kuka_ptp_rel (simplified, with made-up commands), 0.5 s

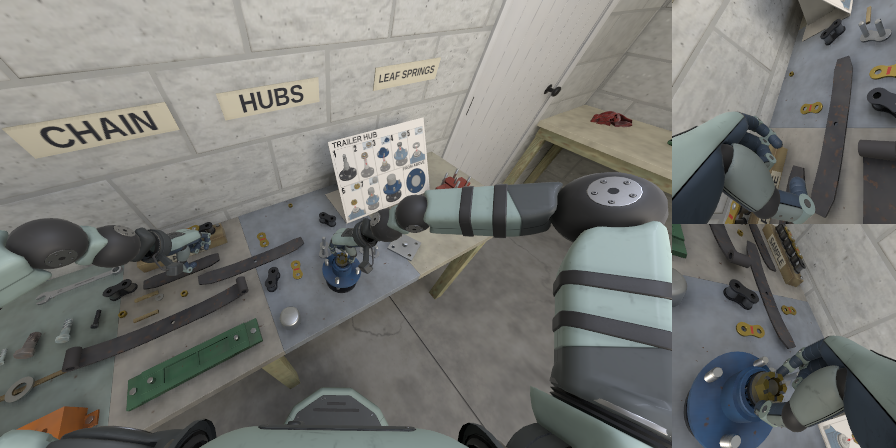R joints 117 25 54 109 26 0 -64, 482 -12 120, -1 0 -100, 52 85 -1, 20, tips 13 17 104, 14 62 105, 5 37 62, -8 34 56. L joints 168 77 16 124 53 5 -60, 444 345 165, -1 -1 -100, -98 18 0, 25, tips 14 -13 90, 13 -65 92, 5 -36 62, -8 -34 55. Torso joints 765. Base. Camera 136 3 646, 66 1 -75, 1 -100 0

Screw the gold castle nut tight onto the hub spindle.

R: PTP_REL {A1 -0.62, A2 -1.09, A3 -2.37, A4 -7.19, A5 -5.62, A6 -16.41, A7 -18.20}
R: GRIP(23.0)
R: SET_thumb({thumb_x -0.1, thumb_y -1.5, thumb_z 0.0})
L: PTP_REL {A1 -0.33, A2 -0.15, A3 0.04, A4 -0.27, A5 -0.30, A6 -0.10, A7 -0.13}
L: GRIP(24.8)
SET_base({forward -0.2, left 0.0, turn_left 0.04})
